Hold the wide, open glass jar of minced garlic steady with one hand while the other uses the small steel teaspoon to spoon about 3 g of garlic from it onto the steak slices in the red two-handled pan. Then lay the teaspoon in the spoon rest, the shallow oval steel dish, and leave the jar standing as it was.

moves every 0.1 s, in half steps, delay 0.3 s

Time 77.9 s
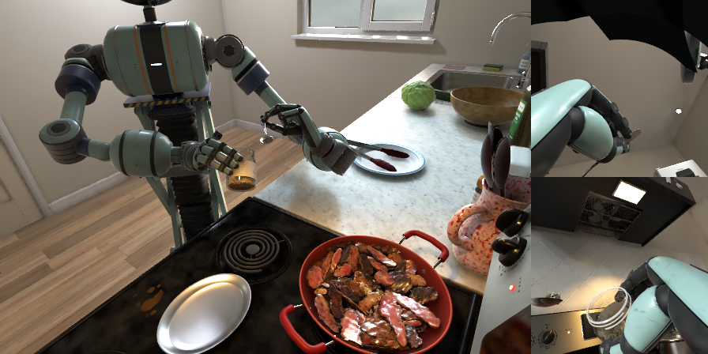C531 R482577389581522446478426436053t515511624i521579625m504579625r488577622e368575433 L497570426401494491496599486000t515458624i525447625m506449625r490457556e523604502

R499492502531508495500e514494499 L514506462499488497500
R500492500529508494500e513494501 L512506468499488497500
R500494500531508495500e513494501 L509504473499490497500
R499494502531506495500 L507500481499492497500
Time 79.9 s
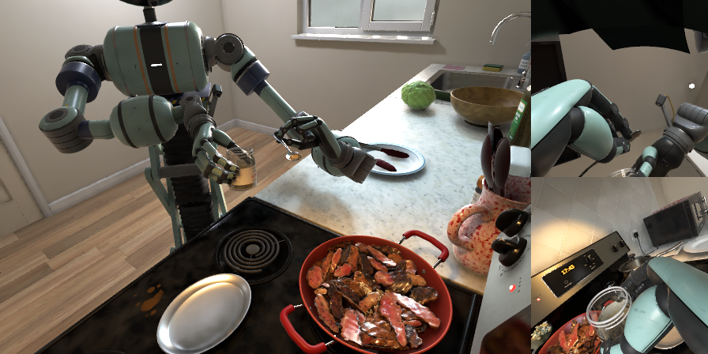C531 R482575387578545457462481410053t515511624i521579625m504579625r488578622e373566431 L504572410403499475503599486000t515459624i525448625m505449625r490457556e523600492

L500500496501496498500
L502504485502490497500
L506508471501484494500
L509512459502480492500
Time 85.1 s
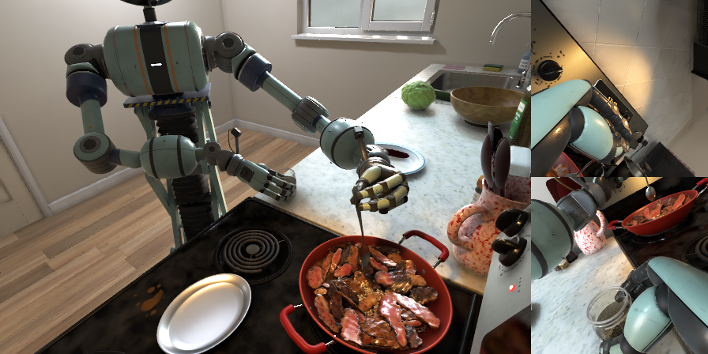C531 R507619436579552533538500407053t515511624i521579625m504579625r488577622e378588443 L533576351424499435437528572000t514459624i524449625m505448625r490457556e529584480

R498500503 L487490506498498496500
R498502503 L473482507495496492500
R498502503 L458476507491496488500
R500502504t500524497i500488499m500492498r500497500 L445472509488498481500
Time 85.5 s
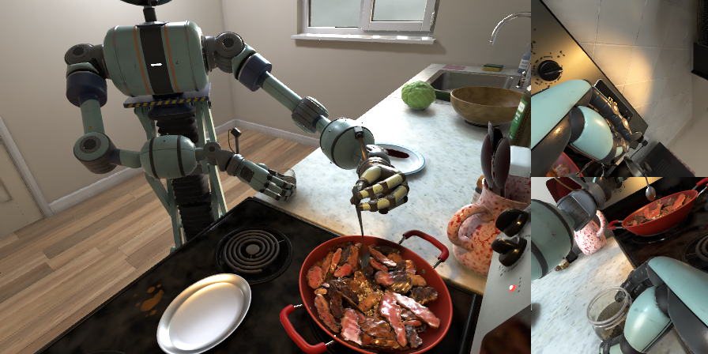C531 R507619436579552533538500407053t515511624i521579625m504579625r488577622e378588443 L531575351425500434437530572000t514459624i524449625m505448625r490457556e529584481

Rt500508500i500496500m500497500r500499500 L434474509486504477500
Rt500499500i500501500m500501500r500501500 L431480510487510476500
R498502503 L429488509487516476500
Ri500501500m500501500r500501500 L431496510487520476500i497511495m500509495e466502456
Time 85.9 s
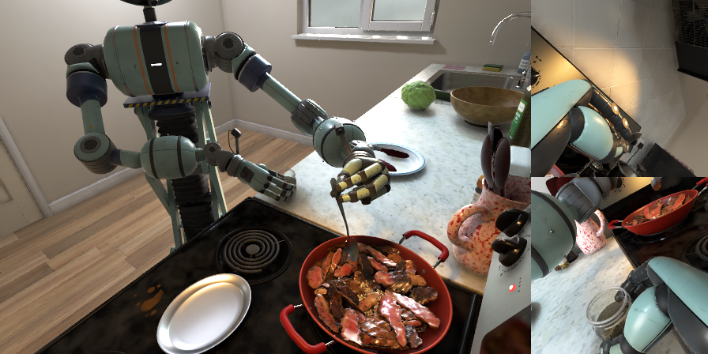C531 R507619436579552532538500407054t515510625i521579626m504579625r488577622e378589443 L521571352425504434441542569000t514459624i524449625m505448625r490457556e528587482

Rt499500500i500501500m500501500r500501500 L431500510487524476500
Rt499498500i499503500m500503500r500503500 L431502510488526474500
Rt499495500i499507500m500507500r500509500 L431500510488526474500
R498498503t500493500i500509500m500509500r500512500 L431502510488526474500
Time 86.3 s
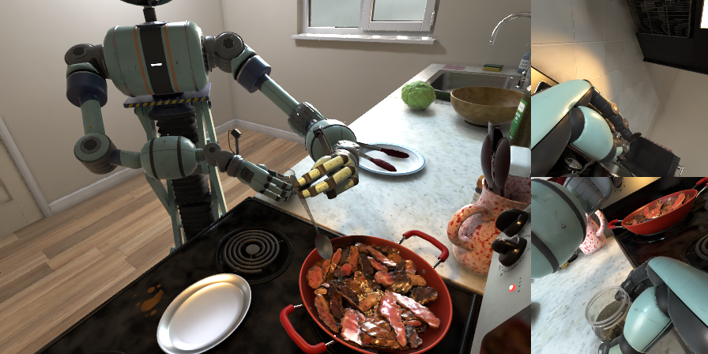C531 R507619436579552533538500407058t516508625i521581626m504581625r488579622e378589443 L506570353418512444461558571000t514459624i525449625m505448625r490457556e525588479

R492492502t500492500i501510500m500510500r500512500 L431502510488526474500
R483486497t500495500 L429504509489526475500
R468478490t500498500 L431506510490524473500
R458472489 L431512510489524472500
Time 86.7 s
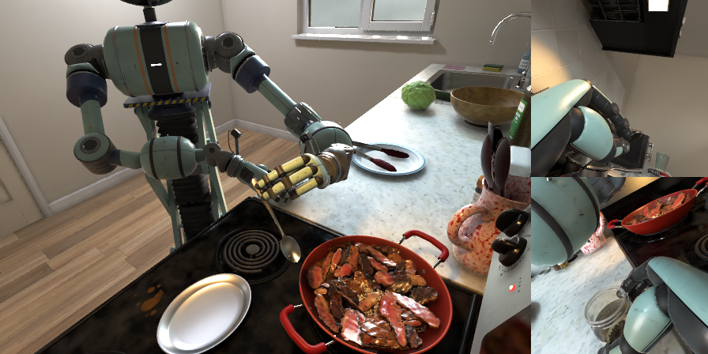C531 R506618436579552532538500407077t515500625i521592626m504592625r488592622e377589442 L489572355412526461490571570000t514459624i525449624m505448625r490457556e522586473

R448464482500502500500t500501500e449472472 L434528509487524471500
R438458479500506500500e444472473 L435544510487522471500
R432454478500514500500e438478479 L438562509489518472500
R426450479500520500500e439484484 L439574508487516471500
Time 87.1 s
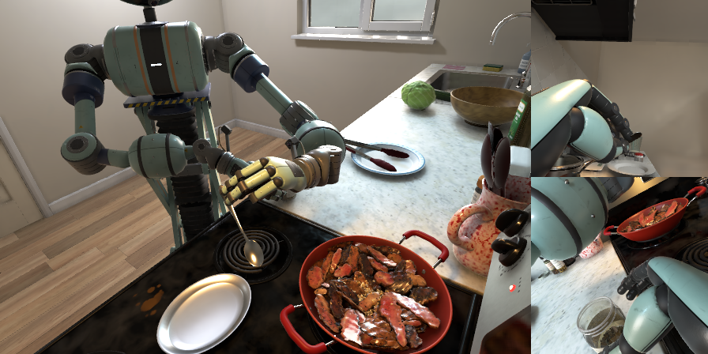C531 R498613432579552532537500407079t515499625i521594626m504594625r488594622e369586438 L476576356412540473515576564000t514459624i525449624m505448625r490457556e518582466

R424446480500524500500e439488489 L443582510487516471500
R422444479500528500500e443490494 L447580510489516472500
R423442477500530500500e449488495 L457574509490514473500
R423444477500532500500e452484494 L466564510492510474500
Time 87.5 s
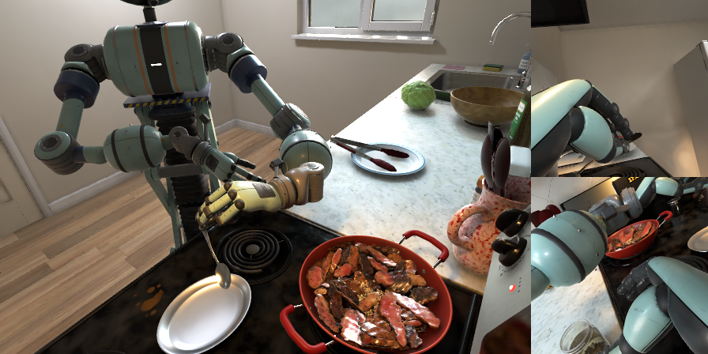C531 R482603426583552520524500403079t515500625i521594626m504594625r488594622e355583435 L463593357419555480539576553000t514459624i525449624m505448625r490457556e510583461

R421444476500532500500e456482495 L477554512495506478500
R423440477500532500500e458480496 L487540511497504482500
R424442480500532500500e465478495 L494528510498504487500
R426444479500532500500e468478495 L498514511501502491500t503480492i495511495
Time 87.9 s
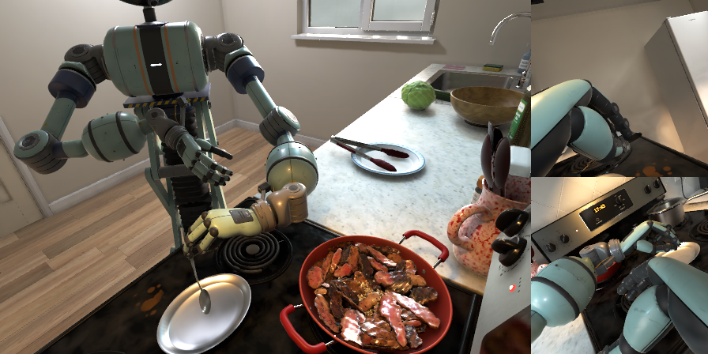C531 R463589418586551498498500400079t515500625i521594626m504594625r488594622e344581434 L456610358430569483557569544000t514459624i525449624m505448625r490457556e504583457

R434450479500528500500e474478496 L497506512
R443456482499524502500e479478497
R458468489499520502500
R473476495500514500500
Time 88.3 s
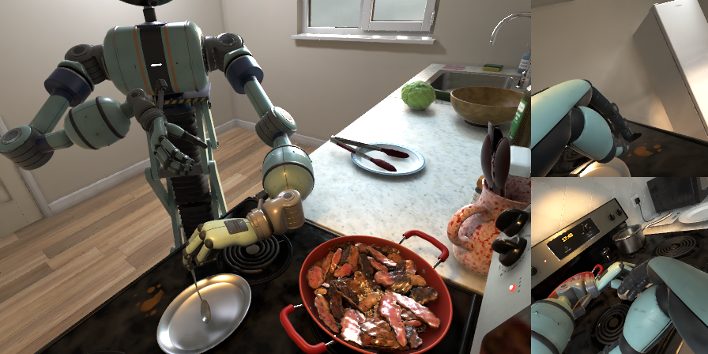C531 R449579413584551481478500402079t515500625i521594626m504594625r488594622e338576433 L456614358433573484562566544000t514459624i523448625m505448625r490457556e502582456

R487488499
R496494500
hold
R501498503
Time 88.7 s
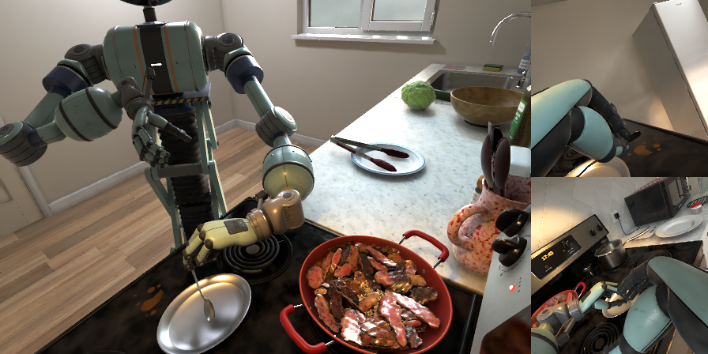C531 R442574411581551473468500405079t515500625i521594626m504594625r488594622e336574433 L456614358433573484561566544000t514459624i522448625m505448625r490457556e502582456

hold
hold
R501500505
R503500507
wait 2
R501498503
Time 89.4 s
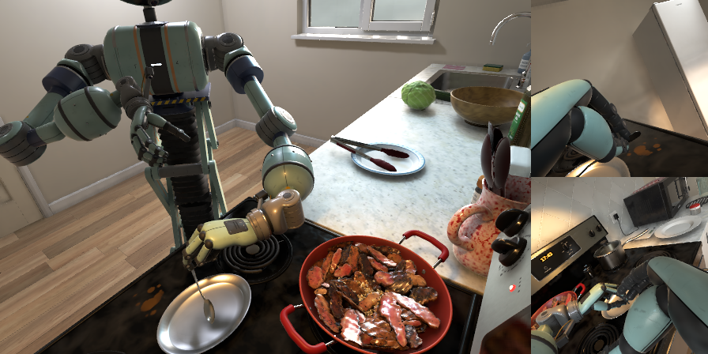C531 R442574411581551473468500405079t515500625i521594626m504594625r488594622e336574433 L456614358433573484561566544000t514459624i522448625m505448625r490457556e502582456

hold
L497496510498498499500
L495500509498498496500
L493504508499498495500
L493504508499498495500
L493504508499498495500
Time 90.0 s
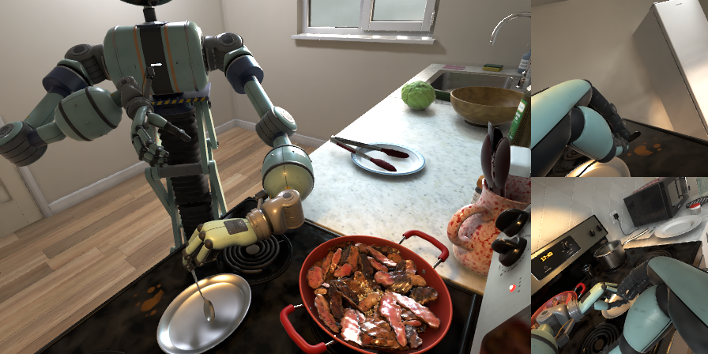C531 R443574411581551473468500405079t515500625i521594626m504594625r488594622e336574433 L455614358434573484562565544000t514459624i522448625m505448625r490457556e502582456

L493506508497498493500
L493504508
L495504509498498496500
L495504509499498495500
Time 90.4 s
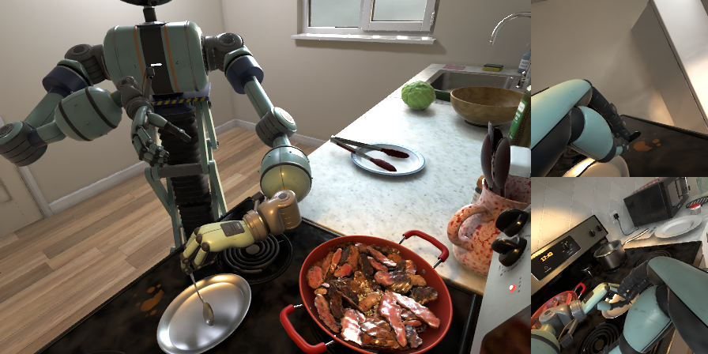C531 R443574411581551473468500405079t515500625i521594626m504594625r488594622e336574433 L454616357437575482564564544000t514459624i522448625m505448625r490457556e502583456

L496506507499498495500t502481492
L496506507499498495500
L495506509498498496500
L497506510498498496500
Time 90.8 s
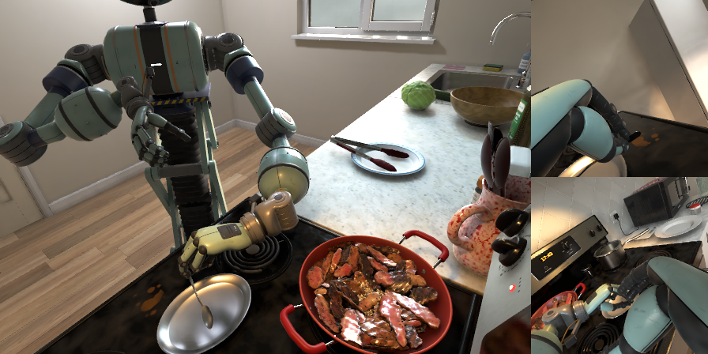C531 R443574411581551473468500405079t515500625i521594626m504594625r488594622e336574433 L453618357440577481565562543000t514459624i522448625m505448625r490457556e501583456

L499504509497498498500
L499502509497500498500
L499502509
L498500511498500499500
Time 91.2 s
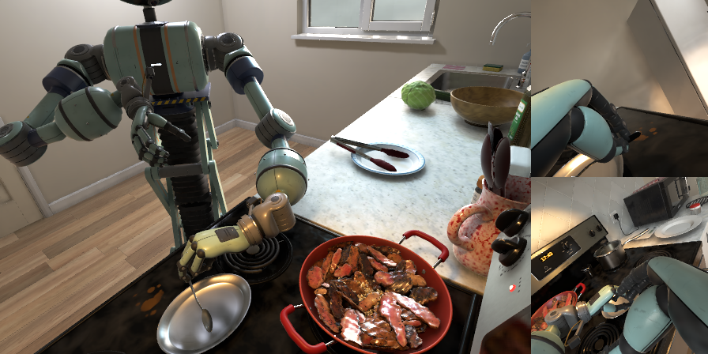C531 R443574411581551473468500405079t515500625i521594626m504594625r488594622e336574433 L453621357442579479567561543000t514459624i522448625m505448625r490457556e501584457

L498498511
hold
hold
hold
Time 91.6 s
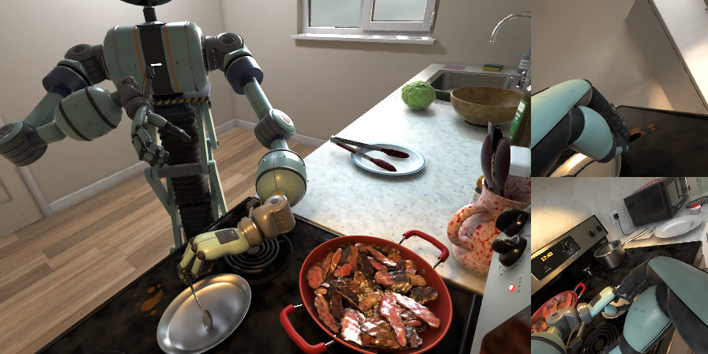C531 R443574411581551473468500405079t515500625i521594626m504594625r488594622e336574433 L453622357442579478567561542000t514459624i522448625m505448625r490457556e501585457

hold
Lt501487495i499507497m500506497
Lt500497499i500502499m500502499
Lt500501500i500499500m500499500
hold
Lt500500499i500499500m500499500
Lt500500499i500499500m500499500
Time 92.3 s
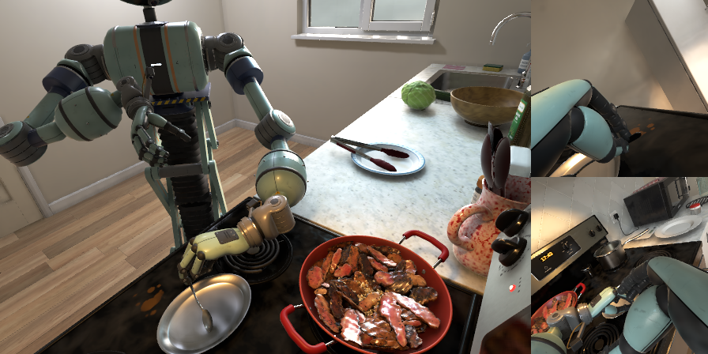C531 R443574411581551473468500405079t515500625i521594626m504594625r488594622e336574433 L453622357442579478567561542000t514460624i522448625m505447625r490457556e501585457

Lt500503500i500496500m500496500
Lt501508500i500492500m500492500r500501504
Li501493500m501493500r500502506
Lt501505500r500503507
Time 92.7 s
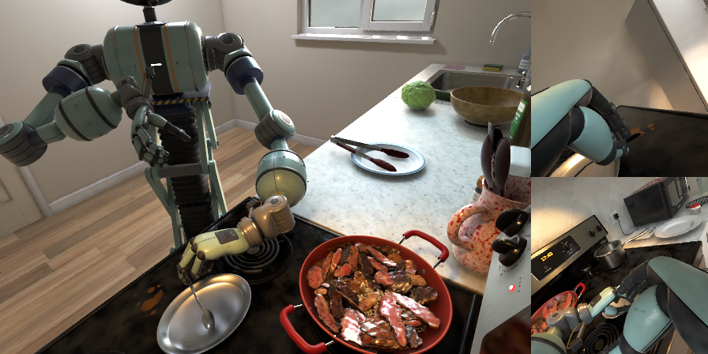C531 R443574411581551473468500405079t515500625i521594626m504594625r488594622e336574433 L453622357442579478567561542002t514462624i522445625m505445625r490457556e501585457

Li501498500m501498500r500501505
Lr500501504
L501494510
L504486509
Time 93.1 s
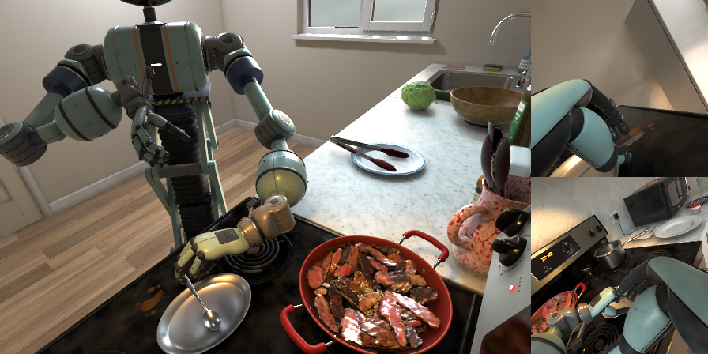C531 R443574411581551473468500405079t515500625i521594626m504594625r488594622e336574433 L453622357442579478567561542015t515469624i523438625m506438625r490460563e501585457

L509478512
L514466515500498500500
L522460522503498499500t500504500i500496500m500496500
L530452532506498501500t500507500i500492500m500493500
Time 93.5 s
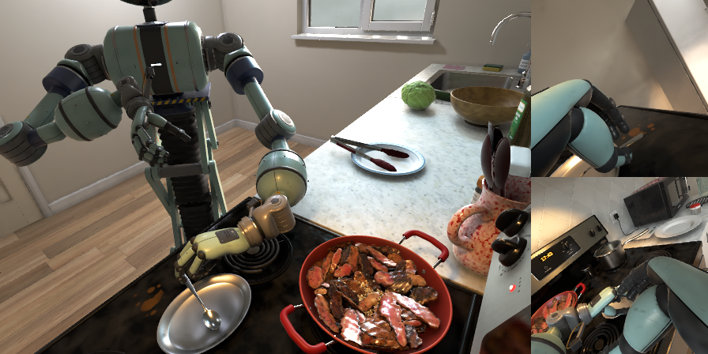C531 R443574411581551473468500405079t515500625i521594626m504594625r488594622e336574433 L454620357442579478567561542016t515469624i524438625m506437625r490460566e503584457

L538450542511496502500t500510500i500490500m500490500
L544450555517496503500t500511500i500489500m500489500
L550452565520496505500t500511500i500489500m500489500
L554452572522494506500t500511500i500489500m500489500
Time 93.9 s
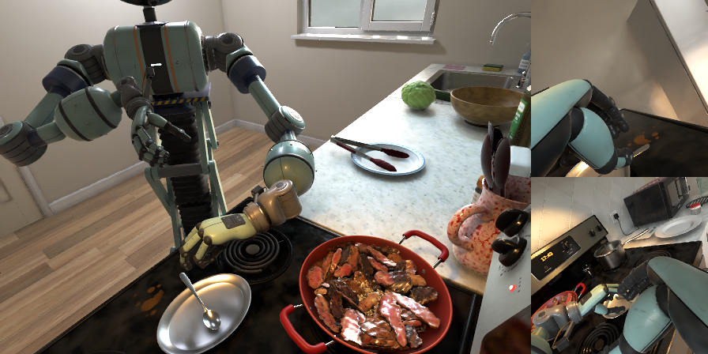C531 R443574411581551473468500405079t515500625i521594626m504594625r488594622e336574433 L460611362442579481566559546030t515476624i524431625m506431625r490460566e513583463

L555452575524494507500t500511500i500489500m500489500e546484540
L557452576526494507500t500512500i500489500m500489500
L557454576526494507500t500512500i500489500m500489500
L557456576525494506500t500512500i500489500m500489500
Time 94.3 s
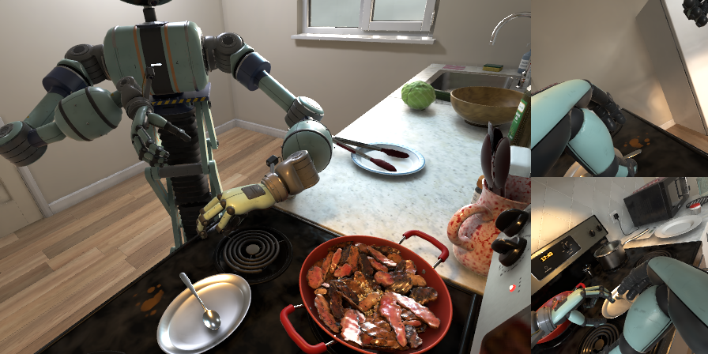C531 R443574411581551473468500405079t515500625i521594626m504594625r488594622e336574433 L470603375440580489562554557054t515487624i524418625m506418625r490460566e529579476

L557460576525494506500t500510500i500491500m500490500
L561466574526494507500
L566476573528494508500
L571492568528494508500
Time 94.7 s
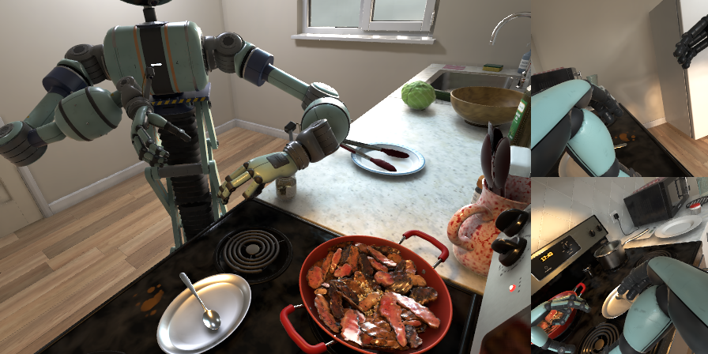C531 R443574411581551473468500405079t515500625i521594626m504594625r488594622e336574433 L483592393437578503556543571087t515504624i524402625m506403625r490460566e541571490

L577506563531492507500
L579520559533492508500
L582526558533492508500
L583530557533492508500
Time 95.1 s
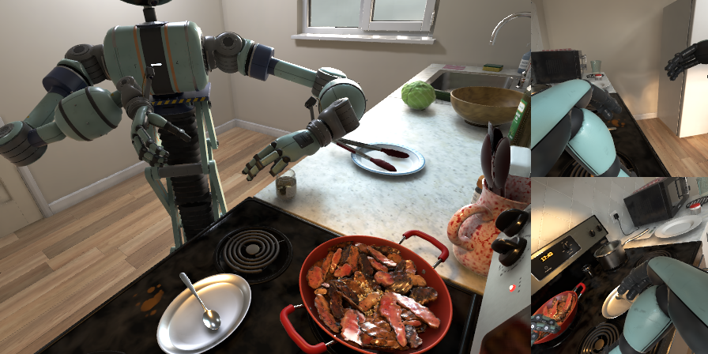C531 R443574411581551473468500405079t515500625i521594626m504594625r488594622e336574433 L498590408433572515550530581092t515507624i524400625m506400625r490460566e548564503

L579530555531492507500
L571526550529494506500
L559522542523496505500
L541516532517496503500
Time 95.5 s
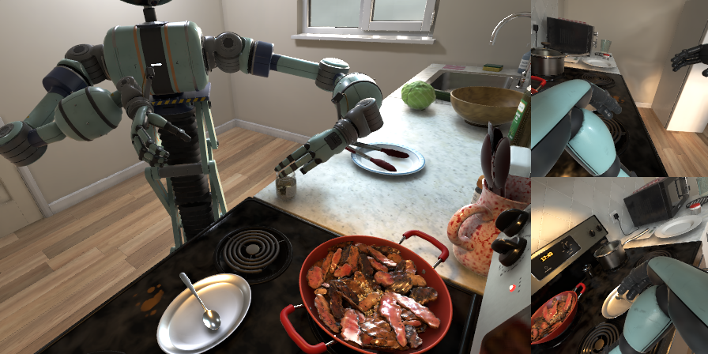C531 R443574411581551473468500405079t515500625i521594626m504594625r488594622e336574433 L514595418428564526544514589092t515507624i524400625m506400625r490460566e550560510

L526510523511498502500
L512504514
L503500507502500501500
hold
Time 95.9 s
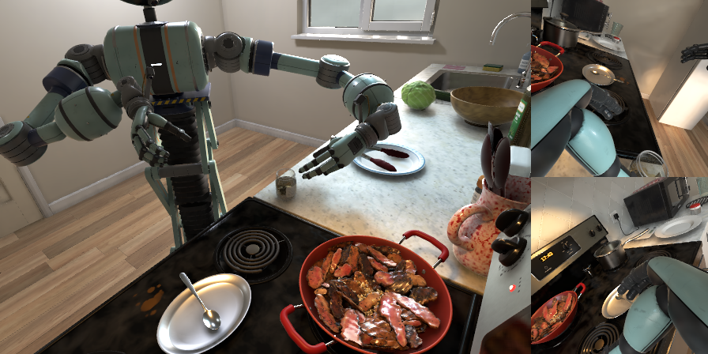C531 R443574411581551473468500405079t515500625i521594626m504594625r488594622e336574433 L525599426424557533540501592092t515507624i524400625m506400625r490460566e551560511

hold
L490508508
L481518512t500498500i500502500m500502500
L472530516
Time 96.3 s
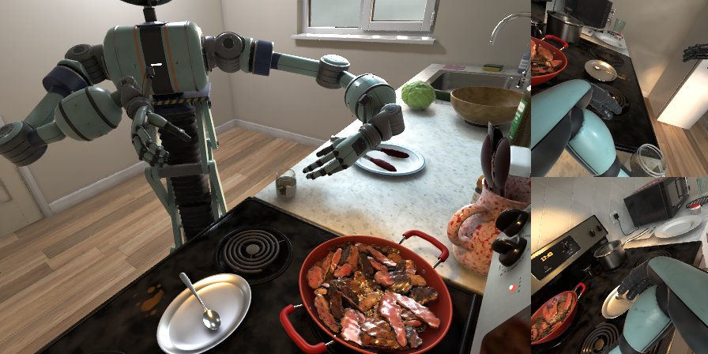C531 R443574411581551473468500405079t515500625i521594626m504594625r488594622e336574433 L526600426424556534540500592092t515507624i524400625m506400625r490460566e551560511

L465540519t500497500i500502500
L459548522498500499500t500497500i500502500m500501500
L453550523t501491501i500505501m500505500r500499499
L453546523t500497500i500503500m500503500r500500501
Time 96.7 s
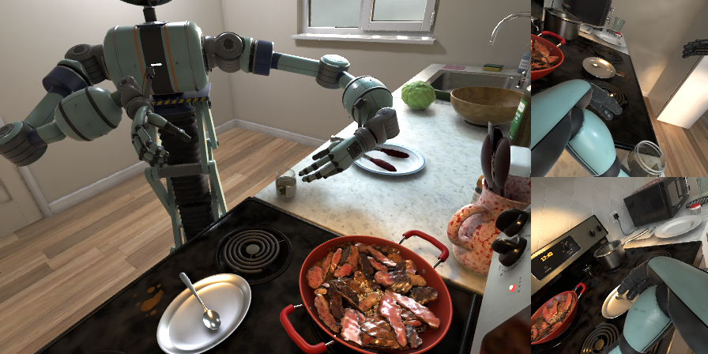C531 R443574411581551473468500405079t515500625i521594626m504594625r488594622e336574433 L521606428424556534540500592087t515504624i524402625m506401625r490460566e551560514

L459540522t500495500i500503500r500500501
L464532521t500487500i500507500m500506500r500500499
L471524517t500499500i500502500m500503500r500499500
L480514514t500503500r500500501
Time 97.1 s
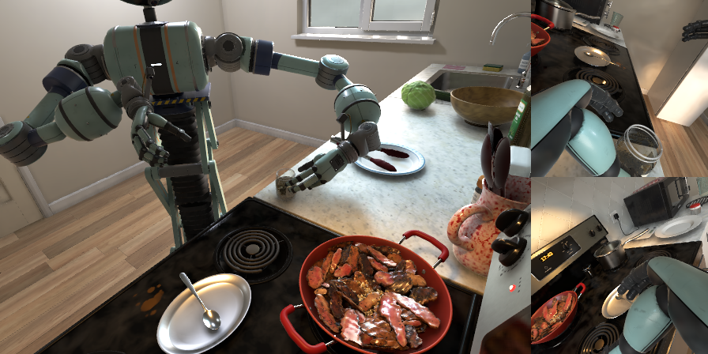C531 R443574411581551473468500405079t515500625i521594626m504594625r488594622e336574433 L512615432424556533540500591078t515499624i524406626m506405625r490460566e551562516

L487508511t500507500r500500501
hold
L497500505i500499500
hold
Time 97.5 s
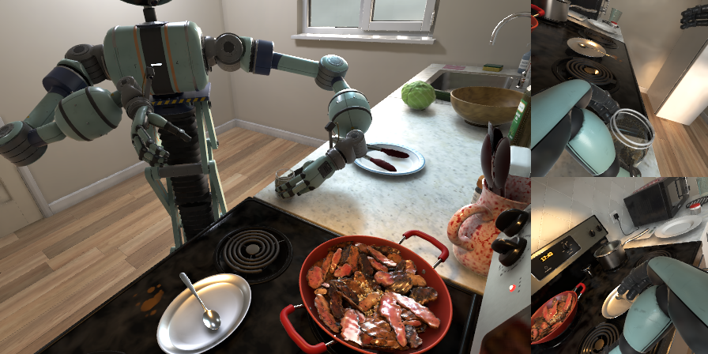C531 R443574411581551473468500405079t515500625i521594626m504594625r488594622e336574433 L506620435424556533540500591073t515497625i524409625m506408625r490460566e551562518

Lt500497500i500503500m500504500
Lt500494500i500507500m500507500
Lt500491500i500510500m500510500
Lt500489500i500511500m500511500
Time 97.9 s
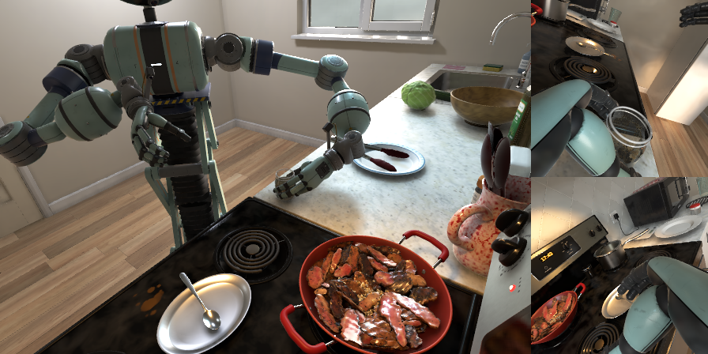C531 R443574411581551473468500405079t515500625i521594626m504594625r488594622e336574433 L506620435424556533540500592074t515498625i524409625m506409625r490460566e551562518

Lt500490500i500511500m500511500
Lt500502500i500501500m501500500
Lt501491499i500503499m500503499r500500499
Lt501478497i499507499m500508498r500500497
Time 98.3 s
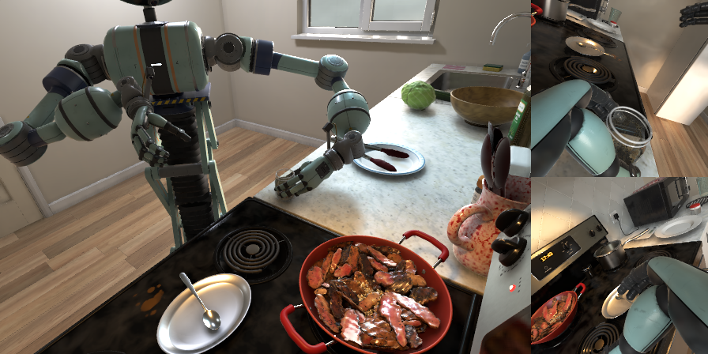C531 R443574411581551473468500405079t515500625i521594626m504594625r488594622e336574433 L506620435424556533540500592055t515490625i524420626m506419626r490460566e551562518

Lt502469495i499513498m499513497
Lt502472495m500514497r500500497
Lt502471494i499517497m500517496r500500497
hold
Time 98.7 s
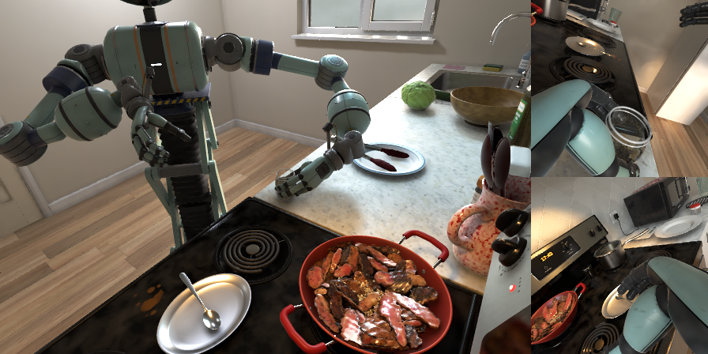C531 R443574411581551473468500405079t515500625i521594626m504594625r488594622e336574433 L506620435424556533540500591052t515487624i524420625m506419625r490460564e551562518

Lr500500497
Li498516498
Lr500499497
L501494503500498500500
L502484504499494502500
L506474501499488502500r500499498
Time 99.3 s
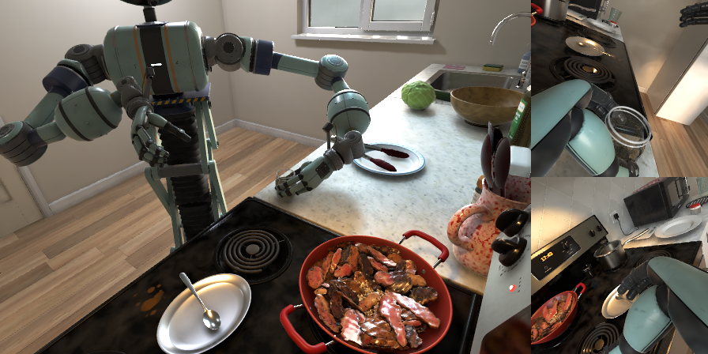C531 R443574411581551473468500405079t515500625i521594626m504594625r488594622e336574433 L506620435424556533540500592052t515487624i524421625m507420625r490459559e551562518

L512468500500482500500
L519466492500476500500
L528472484500470500500
L535478477500466500500
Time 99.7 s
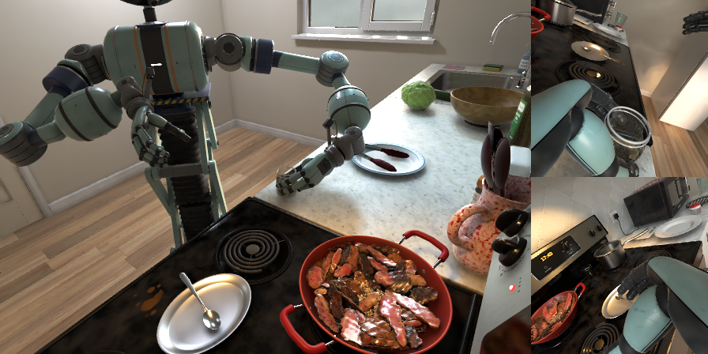C531 R443574410581551473468500405079t515500625i521594626m504594625r488594622e336574433 L507616434422556527533500595052t515488624i524422625m507420625r490458556e552557521

L543484472499462502500
L545488469497462501500
L545490469498462499500t503470494m499516496r500499500
L544490470500462500500
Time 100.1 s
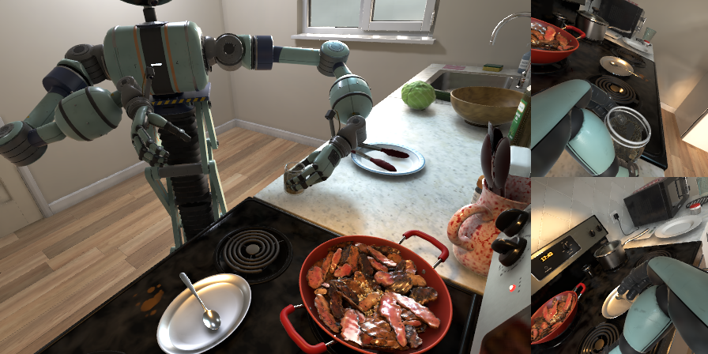C531 R443574411581551473468500405079t515500625i521594626m504594625r488594622e336574433 L515611427417556507508500600052t515488624i524422625m507420625r490458556e553551524

L544490473500462500500
L543490472500462500500
L544492470500462500500
L545492471500462500500
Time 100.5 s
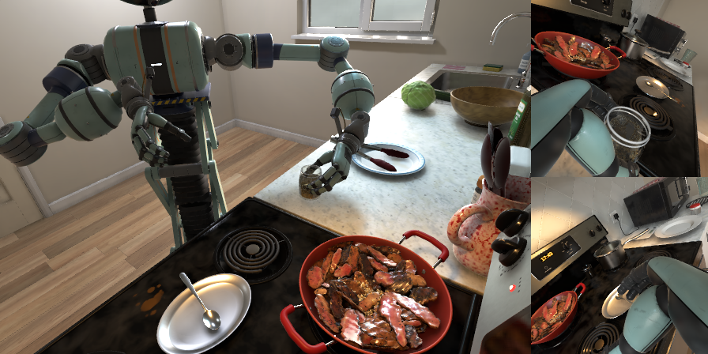C531 R443574411581551473468500405079t515500625i521594626m504594625r488594622e336574433 L526609417419556481477499597052t515488624i524422625m506420625r490457556e553548526

L545494476500462500500
L538494483498468499500
L525498497498478499500
L517500506500486500500
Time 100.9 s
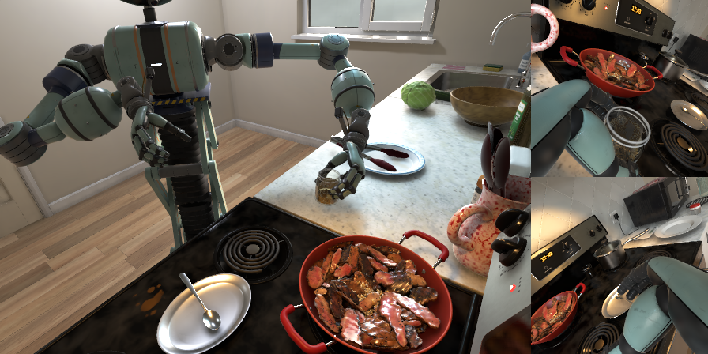C531 R443574411581551473468500405079t515500625i521594626m504594625r488594622e336574433 L535608409426556462454499589052t515488624i524422625m506420625r490457556e553547526

L515502509501488498500
L515502509499488497500
L515502507498488499500
L517504506499488502500
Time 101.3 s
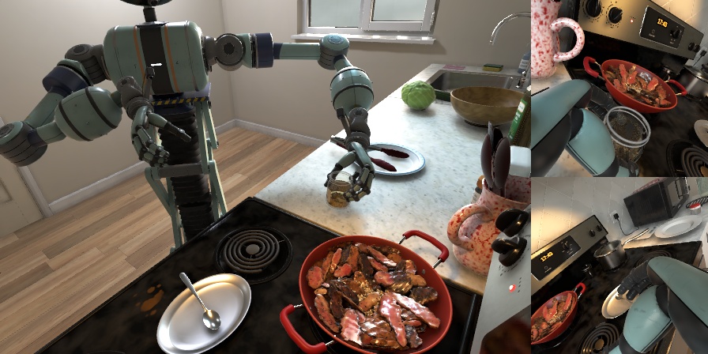C531 R443574411581551473468500405079t515500625i521594626m504594625r488594622e336574433 L539608406432557453442498582052t515488624i524422625m506420625r490457556e553547526

L517504506499490502500
Re495502501 L518504509500490500500e501508479
L517504510500488500500e501506479
L520500505498486499500e502504478
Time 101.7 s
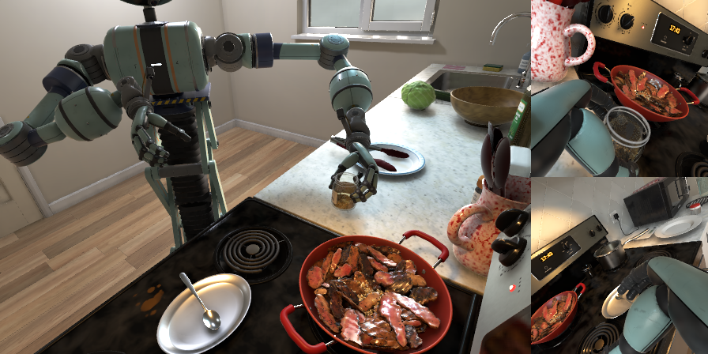C531 R443574411581551473468500405079t515500625i521594626m504594625r488594622e336574433 L542607403436556447436499577052t515488624i524422625m506420625r490457556e553547526

L520498502498486499500e501506475
Re495500501 L518502501498488499500e500504472
L515504502500488500500e501506471
L526502499500482500500e500504472
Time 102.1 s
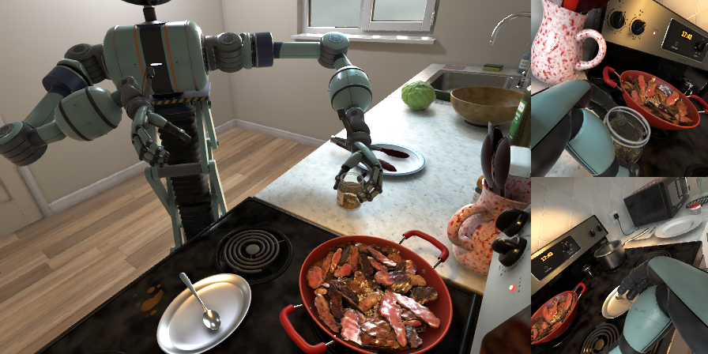C531 R443574411581551473468500405079t515500625i521594626m504594625r488594622e336574433 L545607403441556442430500571052t515488624i524422625m506420625r490457556e553546526

L542504500503470499500
L551504500503464499500
L549504499503462499500
L549504499503462499500
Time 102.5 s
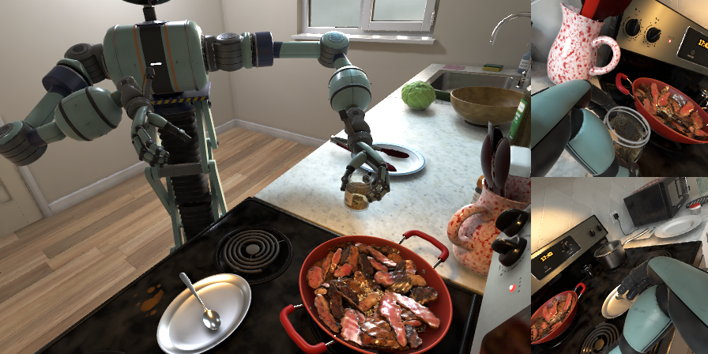C531 R443574411581551473468500405079t515500625i521594626m504594625r488594622e336574433 L553608402453557433418499557052t515488624i524422625m506420625r490457556e553545526

L550502498503462499500
L550502498501462498500
L550502498501462498500
L550502498503462499500
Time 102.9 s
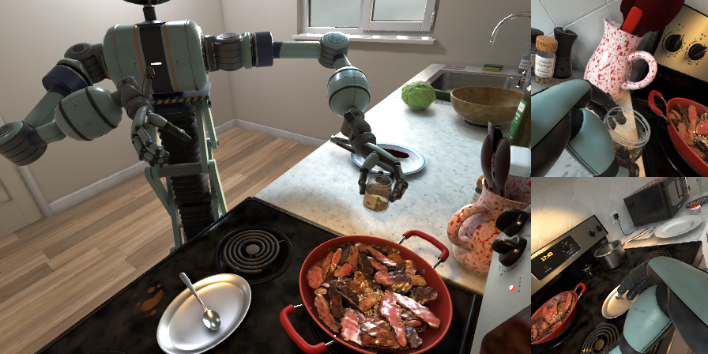C531 R443574411581551473468500405079t515500625i521594626m504594625r488594622e336574433 L566609401473559424405499532052t515488624i524422625m506420625r490457556e553546524

L549502497503462499500e496504432
L547502496503462499500e493502430
L547500491501464498500e490504424
L541508487503468499500e486510422
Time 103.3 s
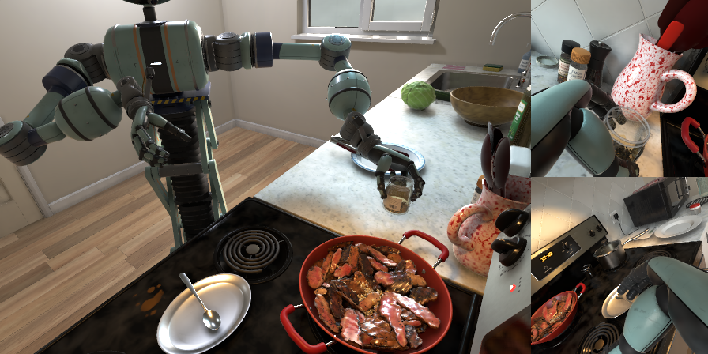C531 R443574411581551473468500405079t515500625i521594626m504594625r488594622e336574433 L577610399496560420400499504052t515488624i524422625m506420625r490457556e553546517

L533510480501472498500e482516417
L524518475501478498500e478522412
L519520469501482498500e474526412
L512522468500486500500e471530420
